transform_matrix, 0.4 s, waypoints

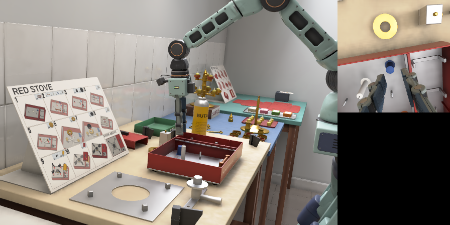R 549 123 930, -10 -3 -99, 11 -99 2, 32. Base. Camera 110 1331 1236, 37 -91 -19, -92 -39 8
matrix: 0.988 0.112 -0.103 0.549 0.109 -0.993 -0.034 0.123 -0.106 0.023 -0.994 0.930; gripper: 0.032
base: 0.000 0.000 0.000

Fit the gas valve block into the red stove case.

matrix: 0.910 -0.409 -0.070 0.578 -0.412 -0.911 -0.023 0.093 -0.054 0.050 -0.997 0.943
